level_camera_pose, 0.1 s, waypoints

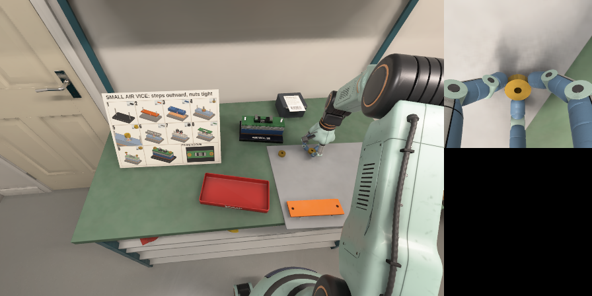R 388 672 513, 0 100 -1, 7 1 100, 28, tips 0 -22 146, 19 10 147, -20 11 146. Base. Head -5 52. Camera 700, 0 79 62, 100 0 0
R597668378500600499507501600028t500500500i500500500m500500500 B500500500 E500500

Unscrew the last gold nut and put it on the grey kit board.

R597668378500600499506501600035t500496500i503502500m497502500 E501498
